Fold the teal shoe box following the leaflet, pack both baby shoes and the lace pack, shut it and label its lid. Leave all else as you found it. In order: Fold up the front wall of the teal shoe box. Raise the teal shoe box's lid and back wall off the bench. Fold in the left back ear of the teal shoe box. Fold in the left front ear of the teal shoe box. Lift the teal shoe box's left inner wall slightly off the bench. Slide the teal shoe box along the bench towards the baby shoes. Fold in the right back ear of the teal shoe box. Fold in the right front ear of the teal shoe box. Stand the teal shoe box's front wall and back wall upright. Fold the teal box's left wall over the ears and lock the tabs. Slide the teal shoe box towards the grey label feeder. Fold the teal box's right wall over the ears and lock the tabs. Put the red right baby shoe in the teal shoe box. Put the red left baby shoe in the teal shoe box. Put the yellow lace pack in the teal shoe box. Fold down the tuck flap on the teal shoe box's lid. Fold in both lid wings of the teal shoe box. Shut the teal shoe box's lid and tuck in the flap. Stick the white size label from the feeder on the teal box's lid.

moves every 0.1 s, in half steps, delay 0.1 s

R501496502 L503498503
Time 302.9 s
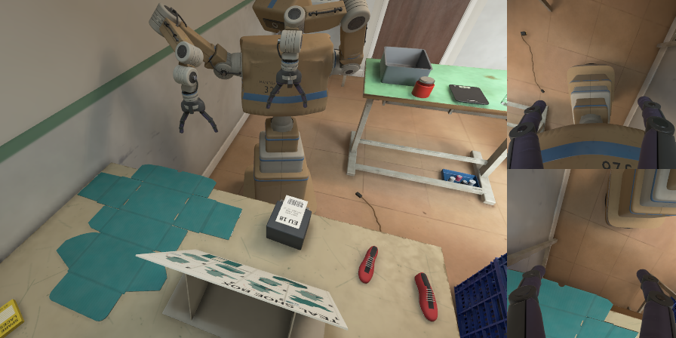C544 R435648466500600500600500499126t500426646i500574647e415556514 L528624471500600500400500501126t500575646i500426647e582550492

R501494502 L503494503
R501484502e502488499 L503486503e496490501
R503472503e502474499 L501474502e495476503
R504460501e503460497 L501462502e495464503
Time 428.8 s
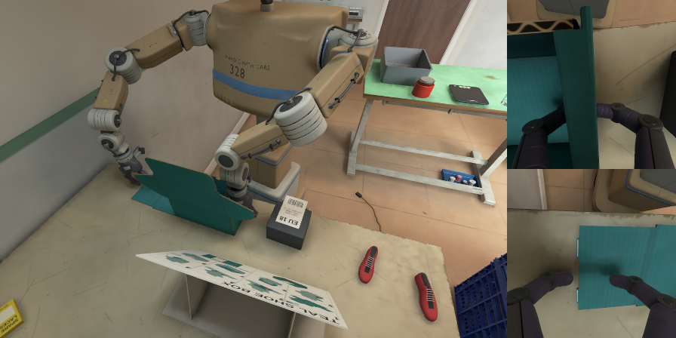C544 R383679416515599494592484465045t500469630i500530631e387577462 L483677377502600504592500462004t500510630i500489629e523573368

R511502497501500502500
R516498494499500498500
R518496495
R518494497497500495500
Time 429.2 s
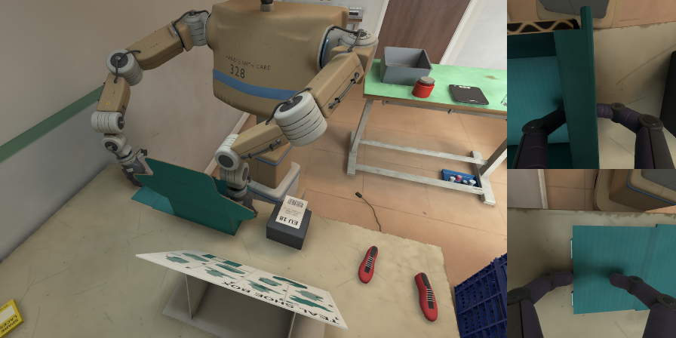C544 R385680415515599494592484464045t500469630i500530631e388578461 L483677377502600504592500462004t500510630i500489629e523573368

R513486498498500493500
R511478499496500491500e493486504 L504512501
R509466496t500504499
R511456497t500505499
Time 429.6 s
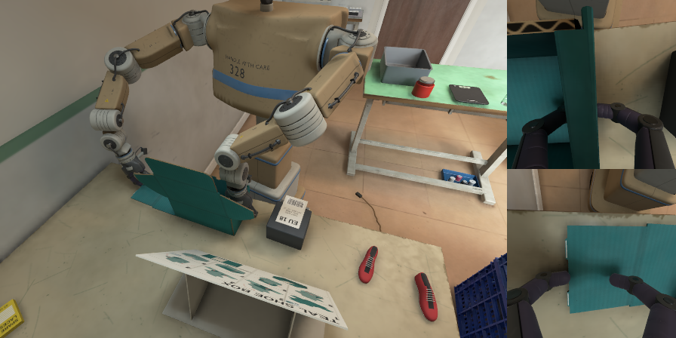C544 R386678415518598493591480464049t500465631i500530631e387576462 L483677376502600504592499462004t500510630i500490629e523573368

R521440492t500506498
R532428489t500507498
R544430484
R553438482t500508498
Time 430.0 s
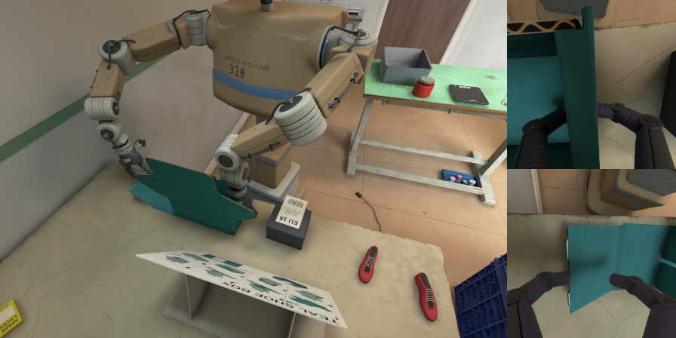C544 R390666413518598492591480464048t500465630i500530631e384570465 L483677376502600504592499462004t500510630i500490629e523573368

R549454481
R537472488t500507499
R497500503
R457520519499500496500t500502501
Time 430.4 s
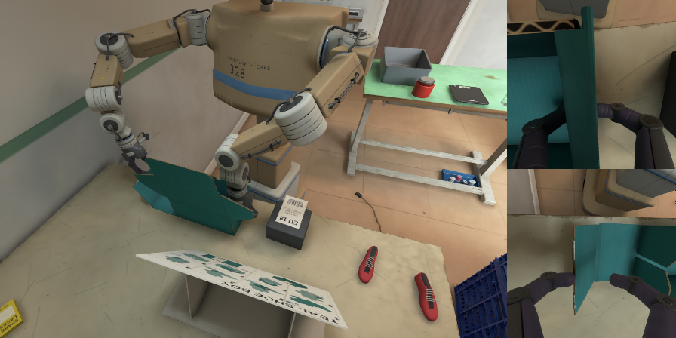C544 R397658411518598492591480465042t500472628i500531631e384565464 L483677376502600504592500462004t500510630i500489629e523573368

R438520526495500488500t500499501
R443508523491500481500t500496502
R466500515494500486500t500496501
R488496505498500493500
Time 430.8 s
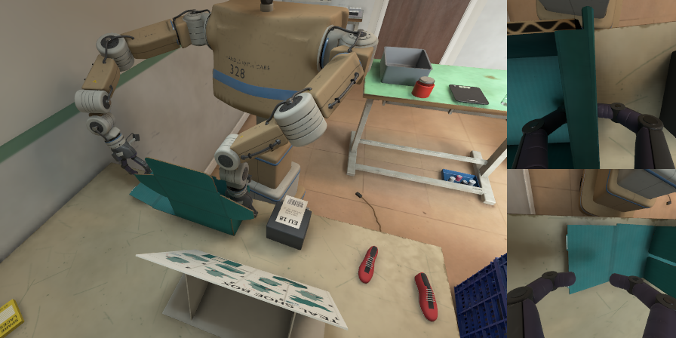C544 R386662415528596489589470465043t500471630i500531631e382567468 L483677376502600504592499462004t500510630i500490629e523573368

Rt500498500
hold
R502498501500504500500t500497502i500505505
R497500503506526500500t500494510i500516516
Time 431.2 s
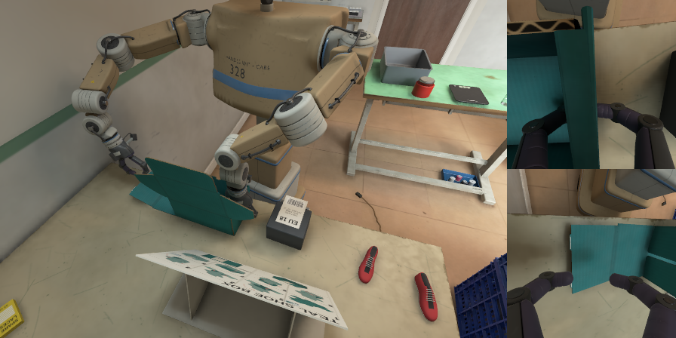C544 R385662415529595489589469465045t500469630i500531631e382568468 L483677376502600504592500462004t500510630i500490629e523573368

R491504508513552498500t500484516
R489504509518566495500t500486513i500512510
R487504509518570495500
R490504507518568495500e499508502
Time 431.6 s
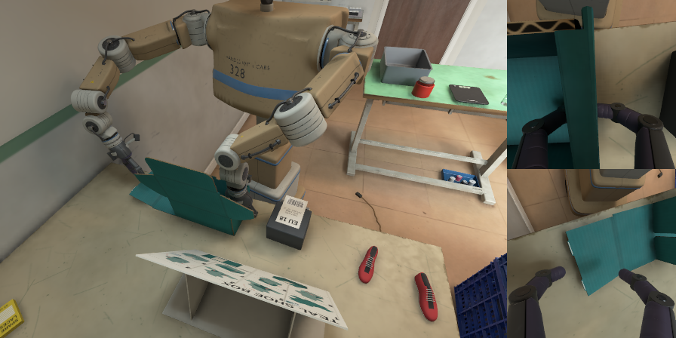C544 R383663416527595488569472434077t500454645i500547646e381570470 L483677376502600504592499462004t500510630i500490629e523573368

R490504507518568495500
R488504507520570495500t500499499
R488506507520570495500t500499500
R490506507518568495500
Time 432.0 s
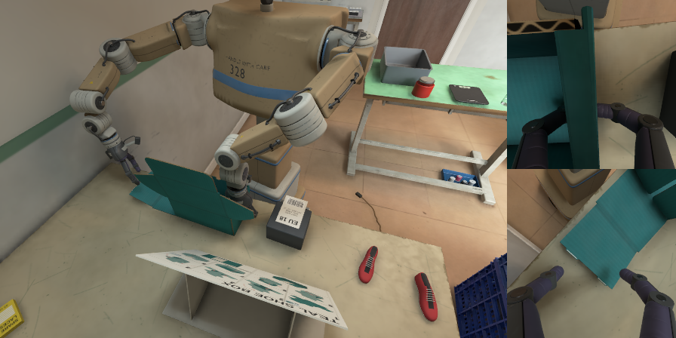C544 R380664418525596488529481406080t500452646i500548646e381572471 L483677376502600504592500462004t500510630i500490629e523573368

R489504509518570495500
R489504509518568495500
R488506507518564495500
R495520503510544493500
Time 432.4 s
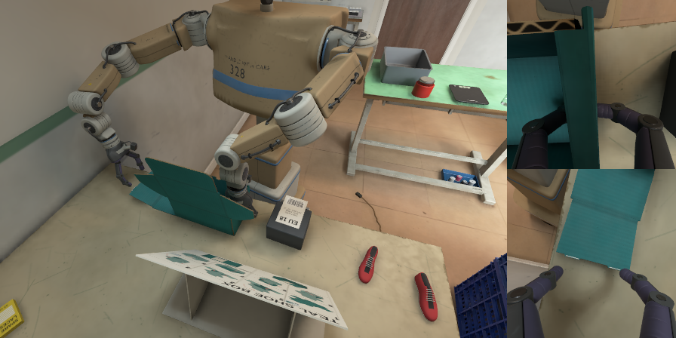C544 R377666419523597489480494402080t500451646i500548646e382574471 L483677376502600504592500462004t500510630i500490629e523573368

R502534499501522490500
R506544502498510487500
R511542499495508482500
R537528486485512466500
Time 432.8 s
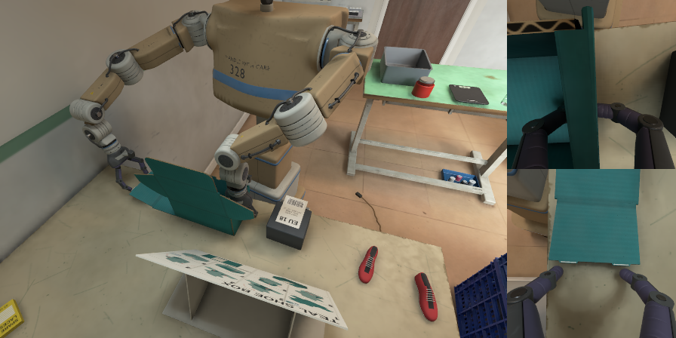C544 R377673419529595487464498407080t500451646i500548646e385580467 L483677376502600504592499462004t500510630i500490629e523573368

R567514476473516448500
R581504473468516447500e516546511
R584502477467514455500
R569496485469512472500
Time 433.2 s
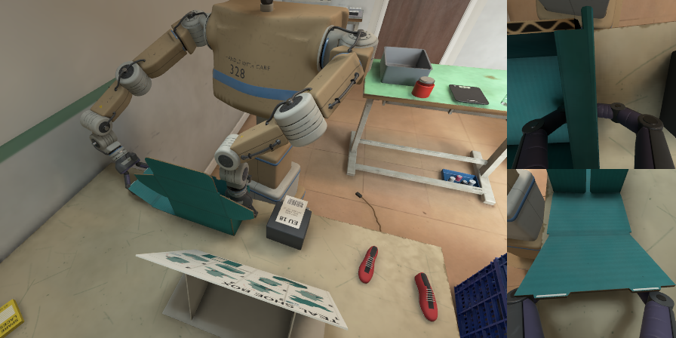C544 R390677414555577468454496411080t500451646i500548646e391588463 L483677376502600504592500462004t500510630i500490629e523573368

R548490491466512488500e473540609
R531484494463512498500e477538622
R531478492455512504500e497544626
R540468491439512509500
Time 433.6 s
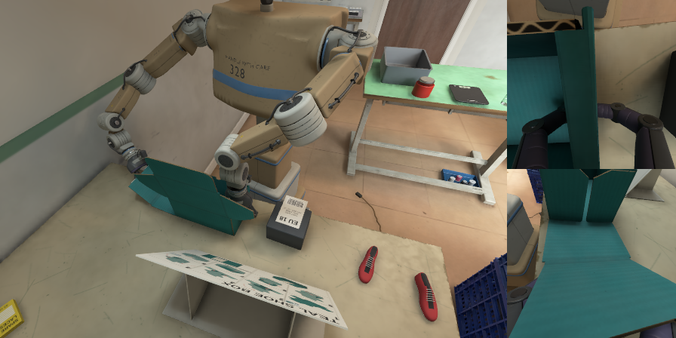C544 R399675411558562447446480418080t500451646i500548646e387596482 L483677376502600504592499462004t500510630i500490629e523573368

R541452489425500514500
R543436488420470516500
R546430478425440522500i500499500
R552436471439420532500
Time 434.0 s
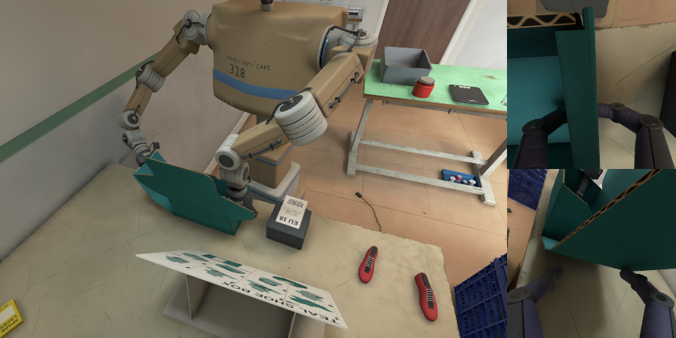C544 R407665408560535429458438434081t500451646i500549646e389604500 L483677376502600504592500462004t500510630i500489629e523573367

R553446469447414545500
R553456469450414558500i500499500
R553468474456424566500
R561472476464438579500
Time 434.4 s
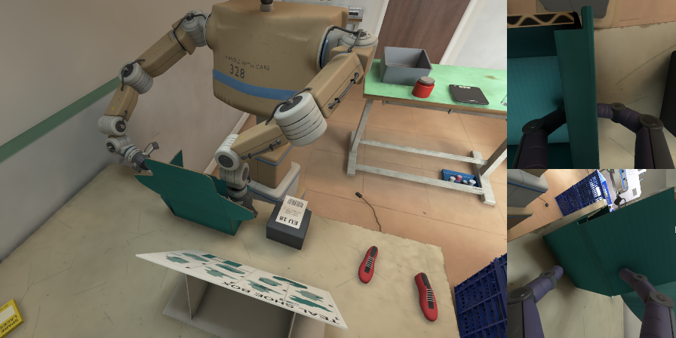C544 R418656403583538458518412456080t500451646i500548646e387593476 L483677376502600504592500462004t500510630i500490629e523573368

R564480479481460578500e477422485
R564484479500478573500 L504512501
R560496480515494556500
R554506480516498544500
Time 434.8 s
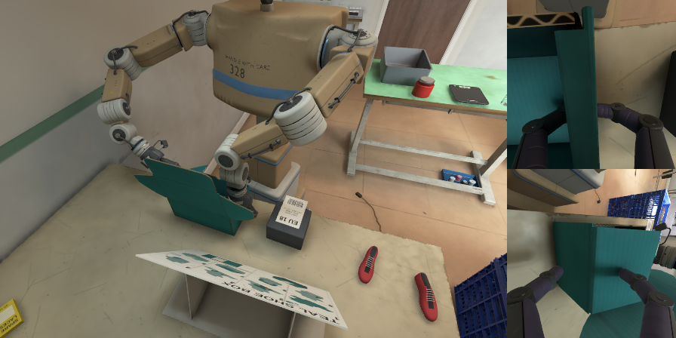C544 R429653399563573473568432474079t500451646i500547646e383577469 L483677376502600504592499462004t500510630i500490629e523573368

R540520485512500531500i500501501
R526532491507500519500
R515538498505502510500
R513538500502500507500
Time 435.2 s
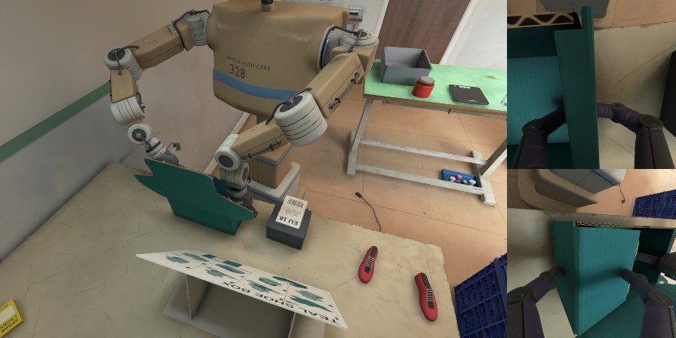C544 R436659396548585480580448470081t500451646i500549647e388575459 L483677376502600504592500462004t500510630i500489629e523573368

R513530498501500504500
R511518499t500505500i500494500
Rt500509500i500491500
hold
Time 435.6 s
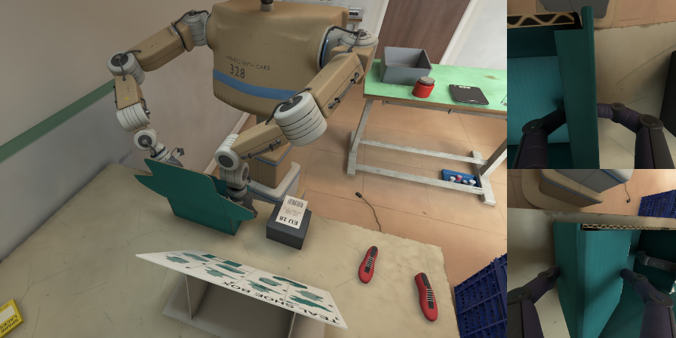C544 R437664396546587480581450469082t500449646i500548647e391578457 L483677376502600504592500462004t500510630i500490629e523573368

Ri500494500
hold
hold
R509498498500500500500t500506501i500499500
R507500498t500508501i500497500
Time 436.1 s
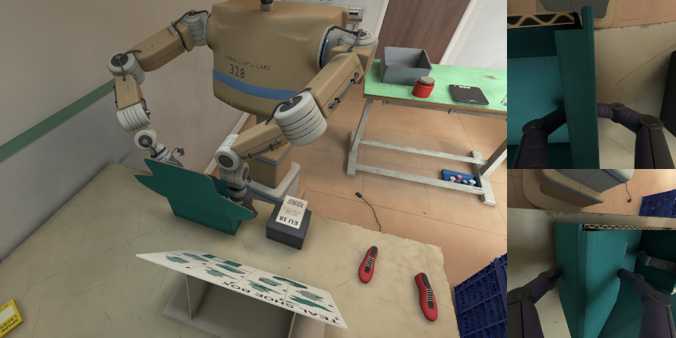C544 R436664396545587480581451469077t500450646i500544647e391578457 L483677376502600504592500462004t500510630i500490629e523573368

R506502500503500505500
R504504499504500507500
R504506499504500509500t500507500
R504506501503500511500
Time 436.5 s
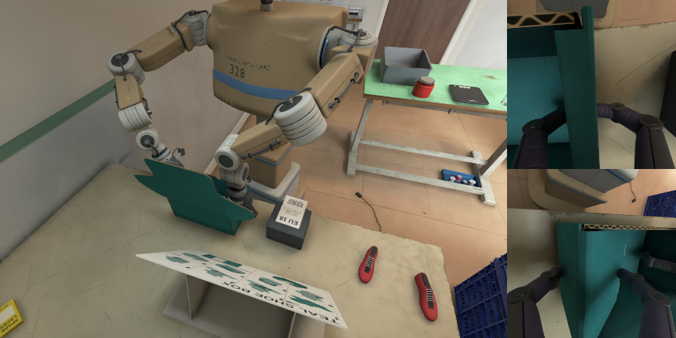C544 R436665396541589482583455468075t500453646i500544647e392577455 L483677376502600504592500462004t500510630i500489629e523573368

R502508501505500512500t500505500
R502508501505500512500t500508499i500493499
R499508502505500512500
R499506502505500512500i500493499
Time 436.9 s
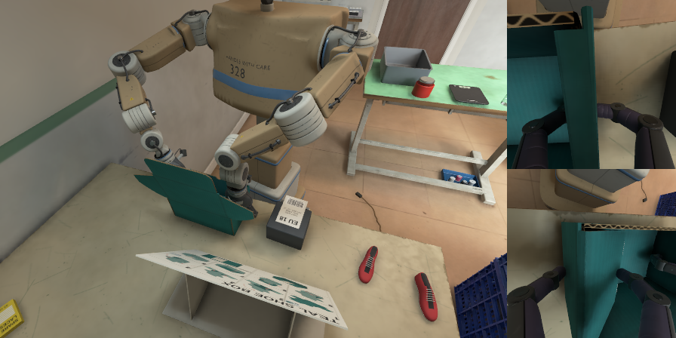C544 R435667396533593485587464466069t500457646i500542647e394576452 L483677376502600504592500462004t500510630i500489629e523573368

R499506502504500509500t500504499
R499506502504500509500i500496500
Rt500503499i500496500
Rt500503499i500495500
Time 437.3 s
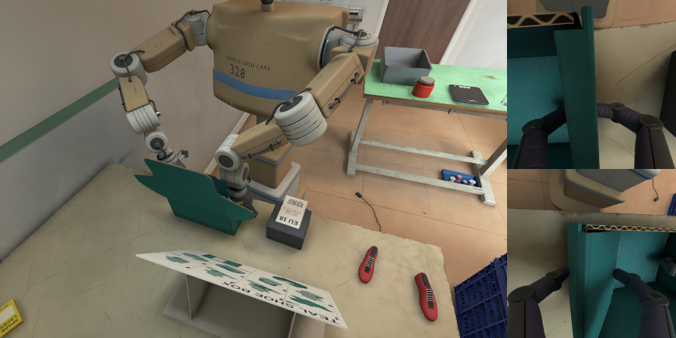C544 R435668397526596488589471466059t500462645i500537646e397576449 L483677376502600504592500462004t500510630i500489629e523573368

Rt500504499i500494499
Rt500504499i500493499
Rt500505499i500493499
Rt500506498i500494498
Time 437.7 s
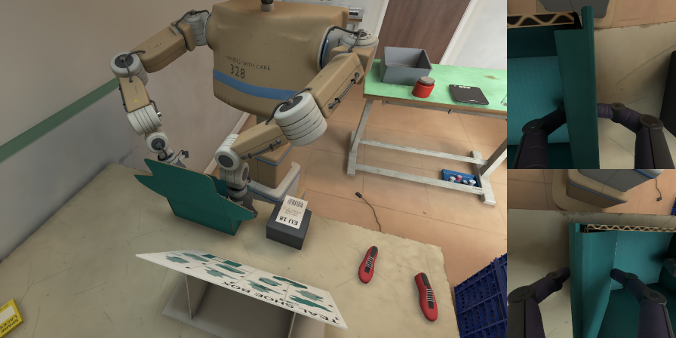C544 R434669397525596488590472465053t500463644i500533645e397576449 L483677376502600504592500462004t500510630i500489629e523573368

Rt500507498i500494498
Rt500508498i500493498
Rt500509497i500494498
hold
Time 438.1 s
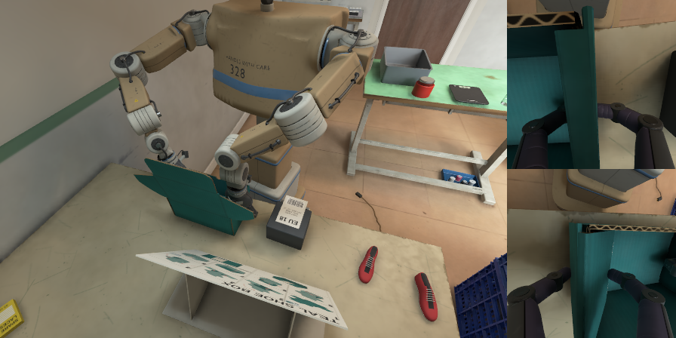C544 R434669397525596488590472465048t500465643i500529644e397576449 L483677376502600504592500462004t500510630i500489629e523573368

hold
Rt500506498
Ri500497499
hold
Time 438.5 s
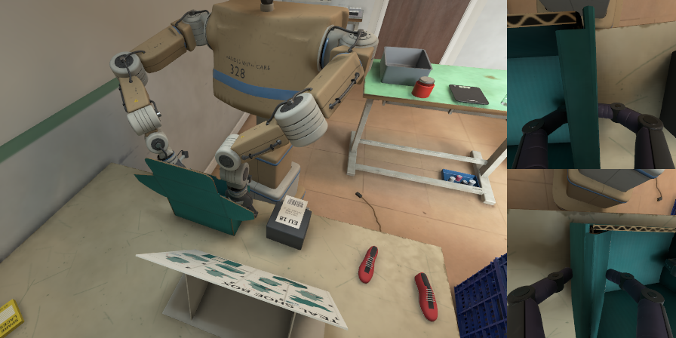C544 R434669397525596488590472465043t500467642i500527643e397576449 L483677376502600504592500462004t500510630i500489629e523573367

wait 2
R504500499
R504502499501500504500
R504502501502500507500
R502502501504500507500i500498499
R502504501505500506500
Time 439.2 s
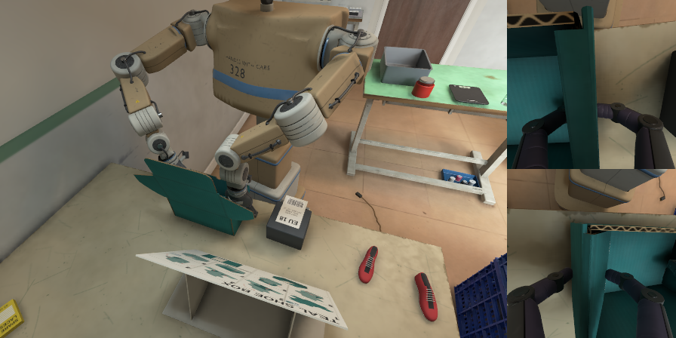C544 R434670397523597489590475465042t500467642i500526643e398576448 L482677376502600504592500462004t500510630i500490629e523573368

R500504500505500506500
R502504501505500504500i500499499
Rt500503499
hold
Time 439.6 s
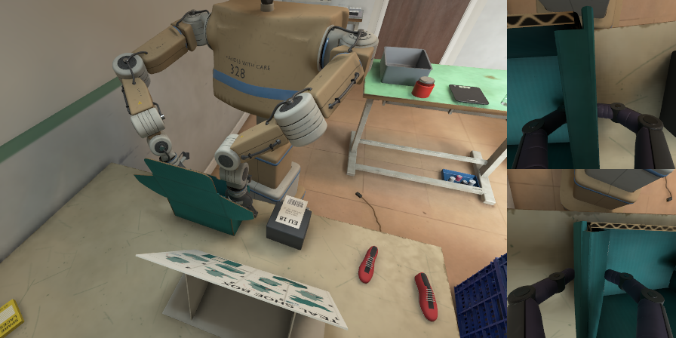C544 R433671397520598492591479464038t500470641i500525642e400576446 L483677376502600504592500462004t500510630i500489629e523573368

Rt500502499
hold
R502500501498500499500
R501502502
R499504502500500500500
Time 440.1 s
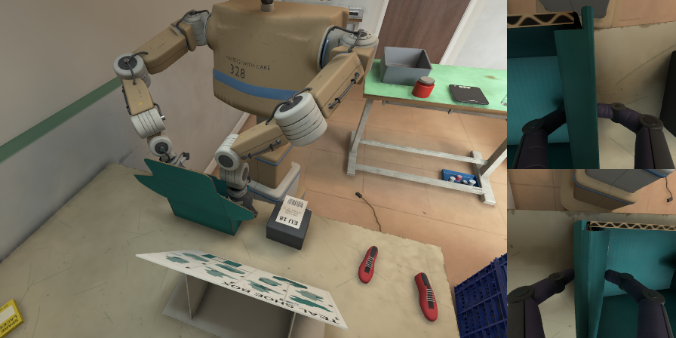C544 R433671397520598492591479464038t500470640i500525641e401576445 L483677376502600504592500462004t500510630i500489629e523573368

R497508503505500506500
R495508503506498508500i500498499
R495508503507498510500
R495508503509500511500t500501499i500497499
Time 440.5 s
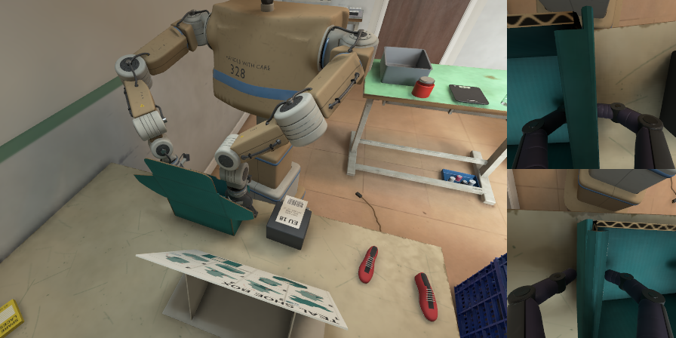C544 R433673398517598495592483465036t500472640i500525641e402576444 L483677376502600504592500462004t500510630i500489629e523573368

R493508502509500513500
R494508505507500512500t500500499
R497504503504500507500i500497499
hold
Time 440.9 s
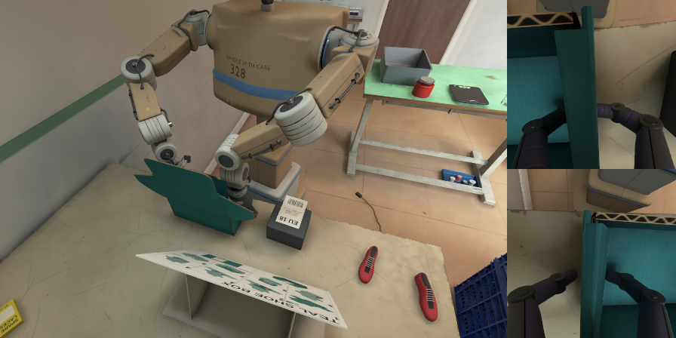C544 R431675398509600500593492464036t500473639i500525641e407577440 L483677376502600504592500462004t500510630i500489629e523573368

hold
R501498502500500500500 L502498501500500500500
hold
Rt500500499
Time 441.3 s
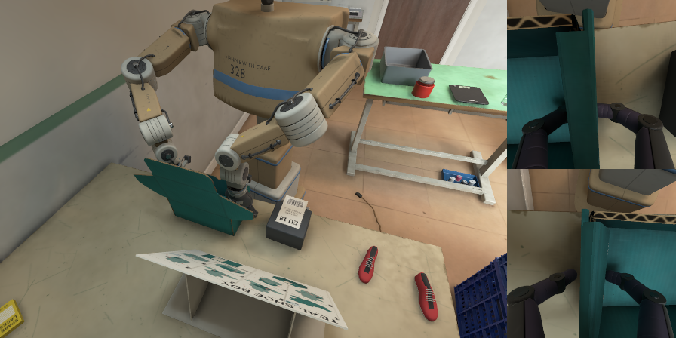C544 R432675398509600501593492464036t500472639i500525640e408577440 L482677376502600504592500462004t500510630i500489630e523572368

Ri500497499
hold
hold
R495504503503500505500 L503508505
R491508504505500510500 L505514506501500498500
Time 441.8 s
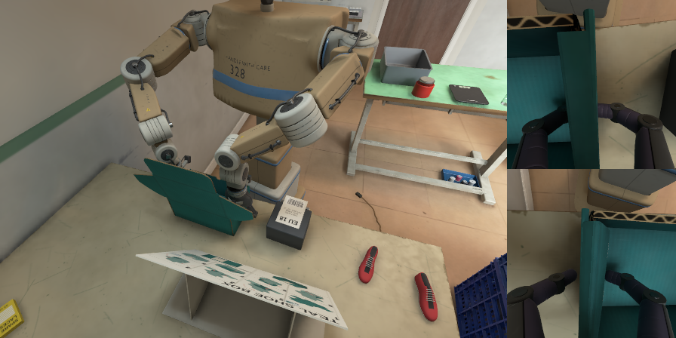C544 R431675398509600501593492464036t500472638i500525640e408577440 L482677376502600504592500462004t500510630i500489630e523572368

R491508504505500512500 L507514506
R493506504505500512500i500496499
R494504505
R497504503
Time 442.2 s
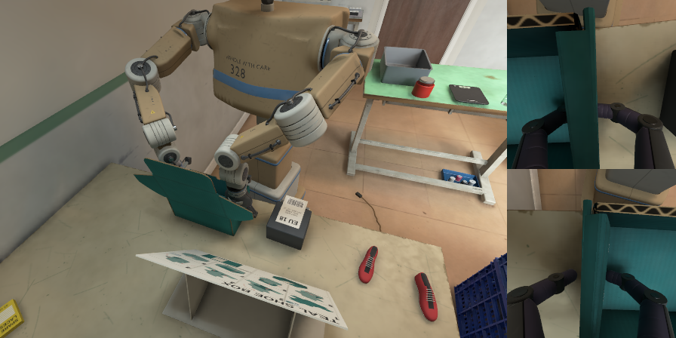C544 R430676398502600504593499464036t500473638i500525639e412577437 L482677376502600504592500462004t500510630i500489629e523573368

Rt500500499
Ri500497499
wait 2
Ri500496499
Rt500501499i500496498
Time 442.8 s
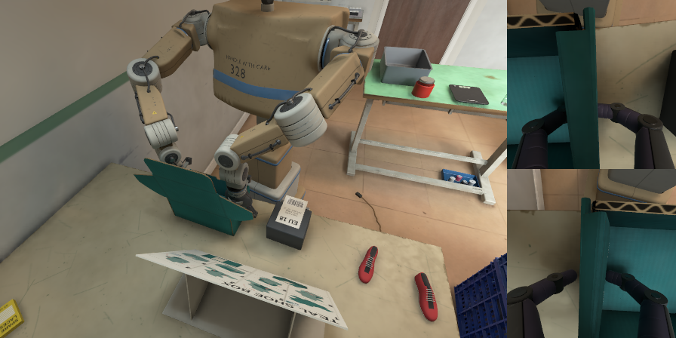C544 R430676398501600505593501464036t500473637i500525639e413577437 L482677376502600504592500462004t500510630i500489629e523573368

R503498503497500495500
R511486499492500485500t500501498i500496497
R513480498490500478500i500496497
R513480498488500476500
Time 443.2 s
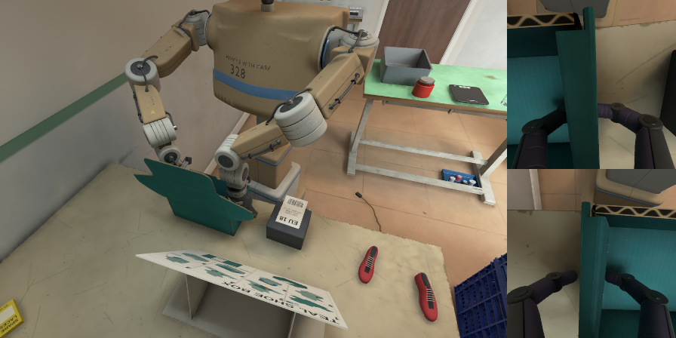C544 R431675398505600502593496464034t500474635i500524638e410577439 L482677376502600504592500462004t500510630i500489629e523573368

R513486498491500481500t500500498i500497497
R509490498495500488500t500511491i500488488
R504494499t500511492i500489489
R504498501t500518493i500485491
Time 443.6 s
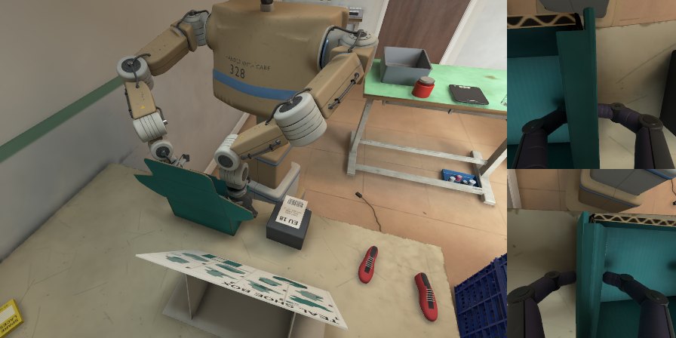C544 R433673397517598497592483465030t500474633i500520634e404577443 L482677376502600504592499462004t500510630i500489629e523573368

R506498500499500502500i500491497
R509498498501500504500t500514496i500492499
R511498497501500504500
R511500497501500502500t500512494i500492497
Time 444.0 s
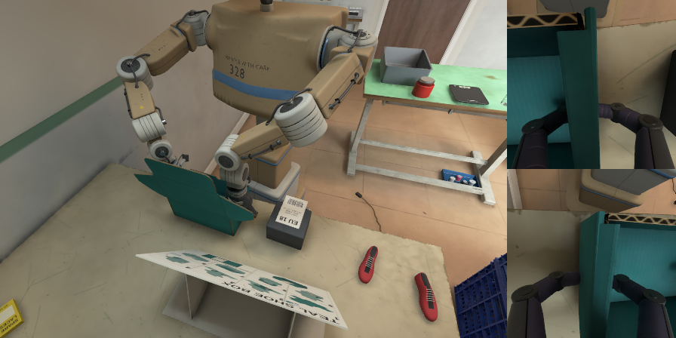C544 R432673398516599497592484464019t500479632i500514630e404577443 L482677376502600504592500462004t500510630i500489629e523573367

R511500497501500502500i500493497
R511500497501498504500t500512493
R511500497501498504500
R511502497501498504500i500494498
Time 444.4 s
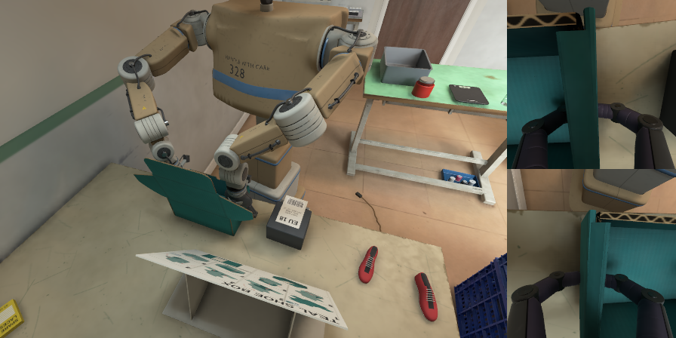C544 R432674398513599498592487464017t500480631i500513629e405577442 L482677376502600504592499462004t500510630i500489629e523573368

R513502498501500502500
R513500498
hold
hold
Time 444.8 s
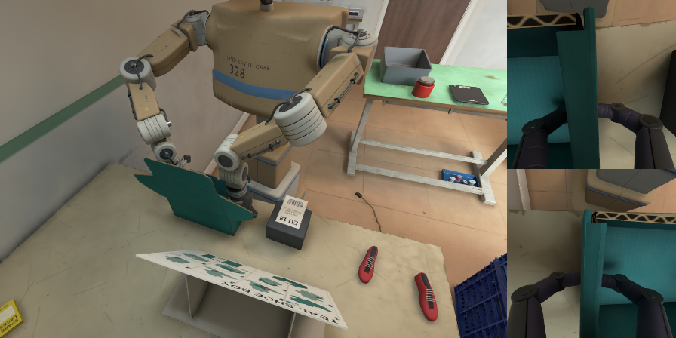C544 R432674398511599499593490464015t500480631i500512629e407577441 L482677376502600504592499462004t500510630i500489629e523573368

R502502501503498503500i500496499
R493504504506498508500
R491508504509500513500
R493508504508500517500t500510495i500494499
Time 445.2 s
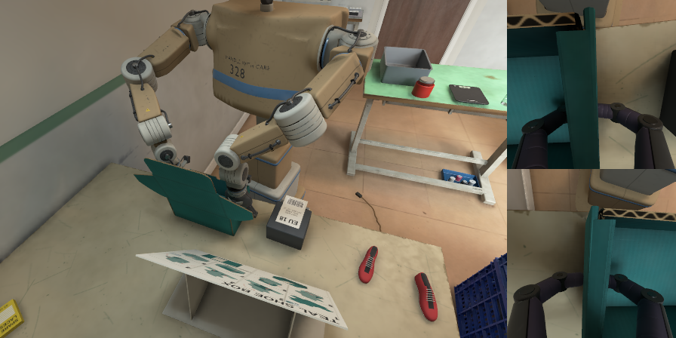C544 R430675398508600502593494464011t500485629i500513629e408577440 L482677376502600504592500462004t500510630i500489629e523573368

R497506503
R499504502t500506498i500492499
hold
R502504501t500505499i500491498
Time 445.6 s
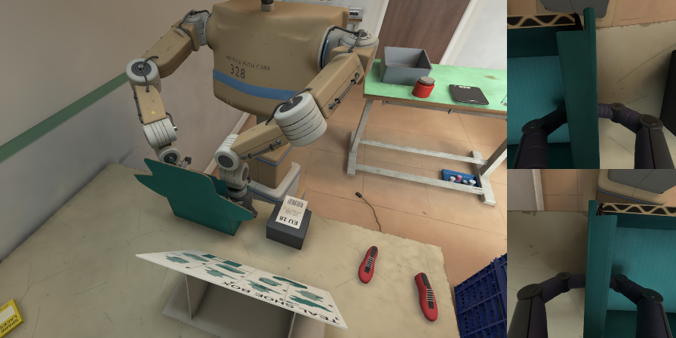C544 R429676399501600505593500464007t500489627i500512630e412577438 L482677376502600504592500462004t500510630i500489629e523573368

hold
Rt500506498
hold
hold
R502508501t500505499i500496499
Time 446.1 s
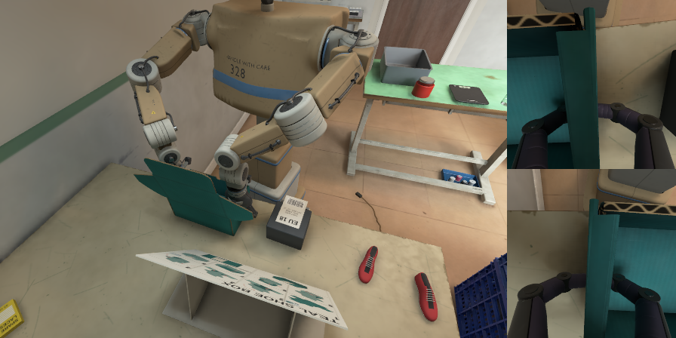C544 R429676399501600505593501464005t500489627i500510630e412577437 L482677376502600504592500462004t500510630i500489629e523573368

R502514501t500504499i500497499
R504516501t500503500i500498500
R503518503t500502501i500496498
R503522503i500497498
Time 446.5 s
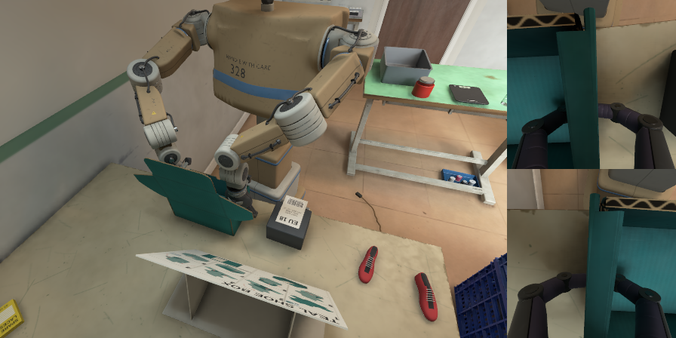C544 R429677398501600504593501464005t500489628i500511630e413578437 L482677376502600504592500462004t500510630i500489629e523573368

R503522503t500502500
Rt500502500
R503520505i500498499
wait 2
R500498500500500500500
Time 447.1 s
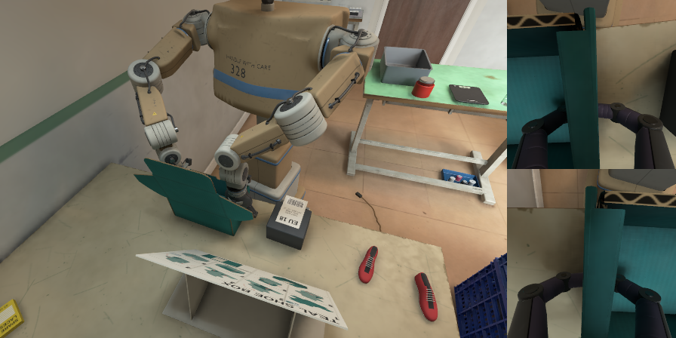C544 R429677398501600503593501464006t500488629i500510629e413578437 L482677376502600504592500462004t500510629i500489629e522573368

hold
Rt500502499
Rt500503499i500497499
hold
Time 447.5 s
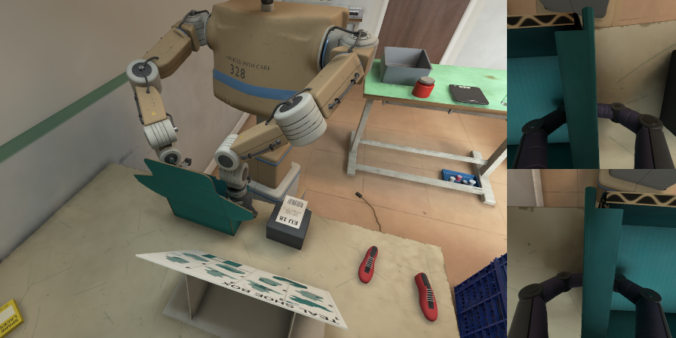C544 R429677398501600503593501464006t500488630i500511630e412578438 L482677376502600504592500462004t500510629i500489629e523573368

R501498502500500500500
hold
R502498501
hold
R501498502
hold
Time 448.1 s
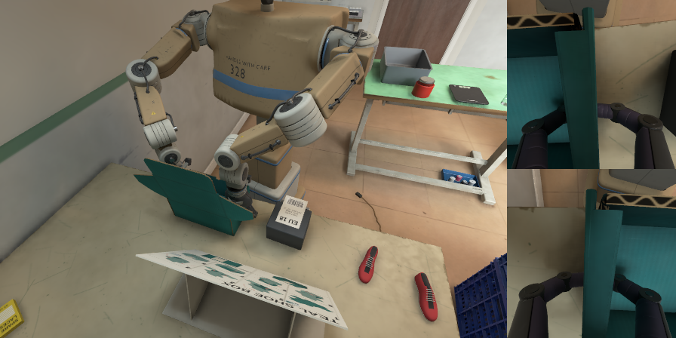C544 R429677398500600503593501464006t500489630i500511630e412578438 L482677376502600504592500462004t500510629i500489629e523573368

hold
hold
R503510503502500501500 L505520510502498499500t500492495i500512494
R505520506504500499500t500501499i500498499 L506526516502494499500t500496498i500506498
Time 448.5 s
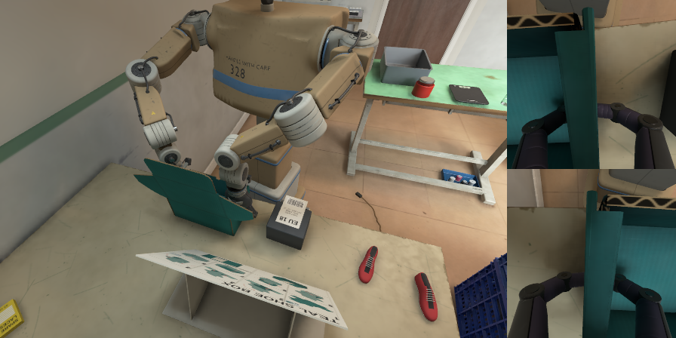C544 R429677398500600503593501464006t500489630i500511630e412578438 L482677376502600504592500462004t500510629i500489629e523573368

R505520506t500499500i500501500 L506526516t500501500i500500501
R505518506t500497501i500503501 L506524516t500502500i500497500
R503508505t500495501i500505501 L506512514t500504500i500495500
R502490507t500487501i500513501 L505492512t500513501i500486500
